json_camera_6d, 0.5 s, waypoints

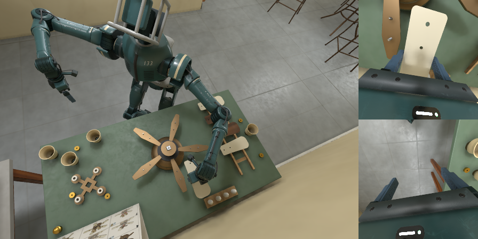R -607 -151 920, -10 42 90, 52 79 -31, 110. L 88 295 863, -11 42 90, 91 -32 26, 70. Base. Camera 1024, 11 -42 -90
{"right": {"position": [-0.607, -0.151, 0.920], "rotation": [0.845, -0.440, 0.303, 0.525, 0.792, -0.313], "gripper": 0.110}, "left": {"position": [0.088, 0.295, 0.863], "rotation": [-0.398, -0.850, 0.346, 0.911, -0.322, 0.257], "gripper": 0.070}, "base": [0.000, 0.000, 0.000]}

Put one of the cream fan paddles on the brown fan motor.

{"right": {"position": [-0.607, -0.151, 0.920], "rotation": [0.845, -0.440, 0.303, 0.525, 0.792, -0.313], "gripper": 0.110}, "left": {"position": [0.058, 0.309, 0.853], "rotation": [-0.399, -0.849, 0.346, 0.911, -0.324, 0.257], "gripper": 0.061}, "base": [0.000, 0.000, -0.001]}
